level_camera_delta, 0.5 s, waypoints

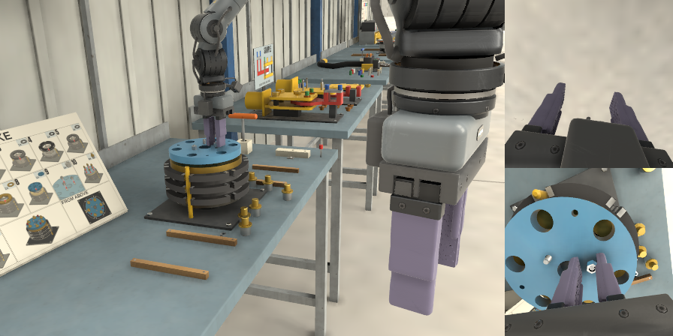R -108 337 1242, 0 100 0, 85 0 -52, 22. L 124 191 321, 0 100 0, 56 0 83, 64. Base. Camera 523, -1 32 95, 100 3 0

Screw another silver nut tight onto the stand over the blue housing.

R500499499500379500499 L500500500 B500500500
